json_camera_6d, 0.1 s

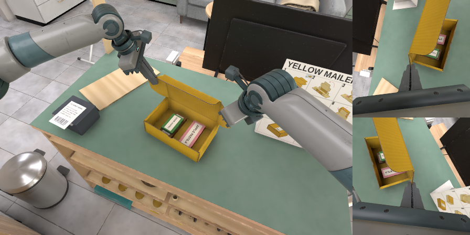R 166 -2 648, -8 19 98, 86 -48 16, 2. L -80 -136 738, 39 44 81, -12 89 -43, 2. Base. Camera 1490, 4 -61 -79
{"right": {"position": [0.166, -0.002, 0.648], "rotation": [-0.505, -0.854, 0.125, 0.860, -0.485, 0.161], "gripper": 0.002}, "left": {"position": [-0.080, -0.136, 0.738], "rotation": [0.915, -0.074, -0.396, -0.116, 0.893, -0.435], "gripper": 0.002}, "base": [0.000, 0.000, 0.000]}

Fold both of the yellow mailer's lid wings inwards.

{"right": {"position": [0.148, 0.003, 0.647], "rotation": [-0.120, -0.980, 0.161, 0.992, -0.126, -0.025], "gripper": 0.000}, "left": {"position": [-0.077, -0.120, 0.730], "rotation": [0.875, -0.436, -0.211, 0.308, 0.837, -0.452], "gripper": 0.000}, "base": [0.000, 0.000, 0.000]}
